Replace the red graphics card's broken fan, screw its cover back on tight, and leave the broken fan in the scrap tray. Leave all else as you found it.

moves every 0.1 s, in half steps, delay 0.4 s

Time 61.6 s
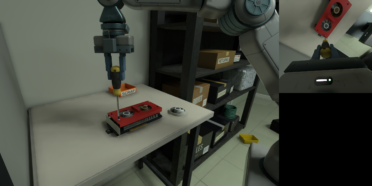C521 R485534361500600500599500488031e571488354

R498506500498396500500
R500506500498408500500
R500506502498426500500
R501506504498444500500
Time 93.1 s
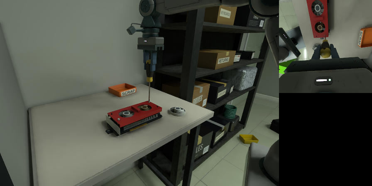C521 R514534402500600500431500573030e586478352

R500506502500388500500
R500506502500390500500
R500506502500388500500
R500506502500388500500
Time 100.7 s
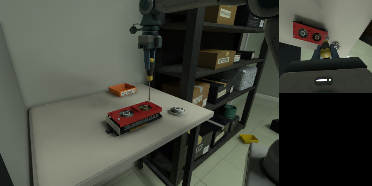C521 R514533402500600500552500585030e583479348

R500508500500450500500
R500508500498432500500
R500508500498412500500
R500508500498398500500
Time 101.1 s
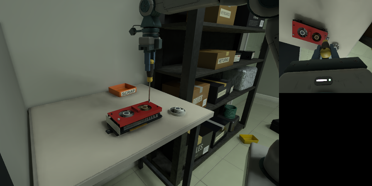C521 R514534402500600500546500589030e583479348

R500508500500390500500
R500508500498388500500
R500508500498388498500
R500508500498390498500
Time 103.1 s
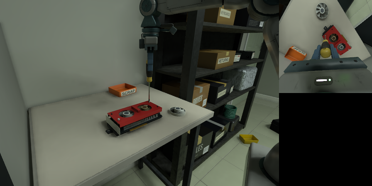C521 R514534401500600500508500400030e590479358

R500508502498388500500
R500508502498388502500
R500508500498388502500
R498508500500388500500
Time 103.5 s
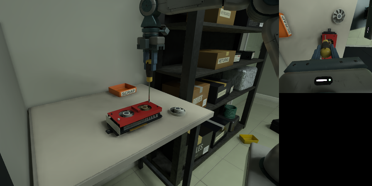C521 R514534401500600500576500435030e591479360

R498508500498388500500
R500508502498390500500
R500508502498402502500
R500508500498416500500
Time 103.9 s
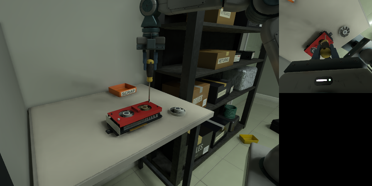C521 R514534402500600500600500509030e593479363

R500508500500436500500
R502510500500454500500e511508527
R502508500500470500500e517514540
hold
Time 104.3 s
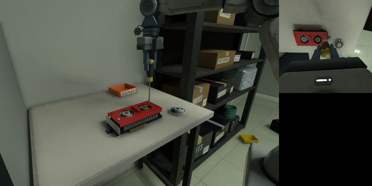C521 R514534402500600500568500573030e594480366

hold
hold
R500498500500502498500
R500490502498506498500
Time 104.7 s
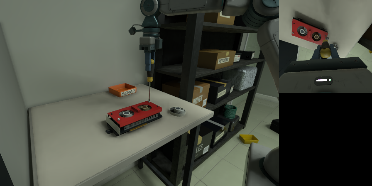C521 R514534401500600501544500590030e597481370

R500486502500518498500
R500490500500532500500
R498496498500552500500
R500498500502570500500
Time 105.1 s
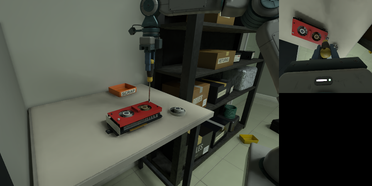C521 R514534402500600500544500590030e597482372

R500498500502588500500
R500498500502602500500
R500498500500610498500
R500498500500612498500
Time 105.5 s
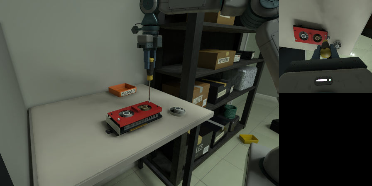C521 R514532402500600500568500573030e596482371

R500500500502612500500
R500500500502612500500
R502500498502612498500
R502498500502612498500
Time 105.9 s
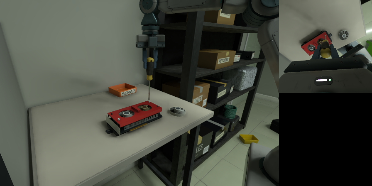C521 R514532402500600499600500508030e594481367

R500498500502612498500
R500498500500612500500
R500500500500612500500
R502500500502612500500
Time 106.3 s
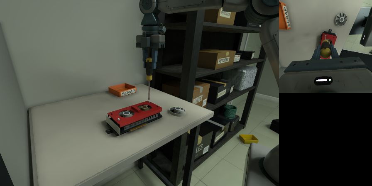C521 R514532402500600500575500434030e593480363

R500500500502612498500
R500498500502612498500
R500498500502612500500
R500498500502614500500
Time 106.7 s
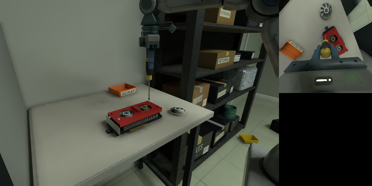C521 R514532402500600500504500400030e591479361

R500500500500614500500
R500500500500612500500
R500498500502612500500e498498496
R500498500502612500500
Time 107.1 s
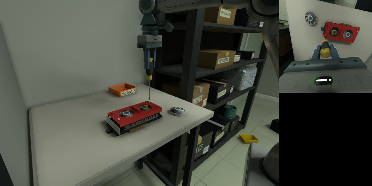C521 R514532402500600500430500428030e590479358

R500500502502612500500
R500500500500612500500
R500498498500612500500
R500498500502612498500
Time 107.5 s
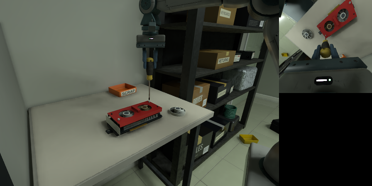C521 R514532402500600500400500502030e589479356

R500498500502612498500
R500500500502612500500
R502500500502612500500
R502498500502606500500
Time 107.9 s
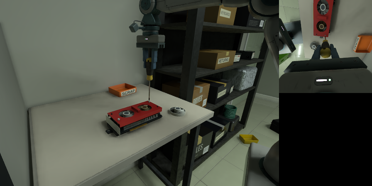C521 R514532402500600500432500574030e588478354

R500498500500580498500
R500498500500550500500
R500500500500534500500
R502498500500530500500
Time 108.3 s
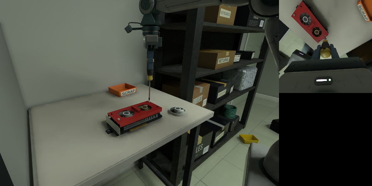C521 R514532402500600500506500600030e586479352

R500500502500528500500e486504484
R500498500500520500500
hold
hold
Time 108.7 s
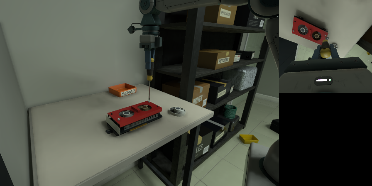C521 R514532402500600500542500591030e585479351

hold
R500504500
R500506502
R500510502
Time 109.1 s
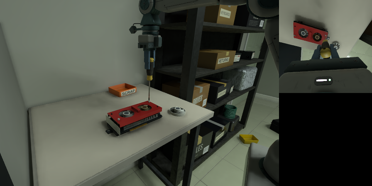C521 R514532402500600500552500585030e583479348

R500512500500498500500
R500510498500486500500
R500508498500468500500
R500508500500446500500
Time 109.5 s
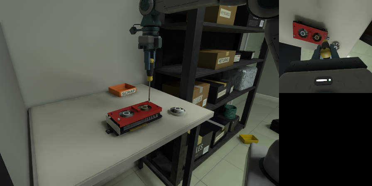C521 R514533402500600500552500585030e583479348

R500508500500428500500
R500508500498410500500
R500508500498398500500
R500508500498392500500
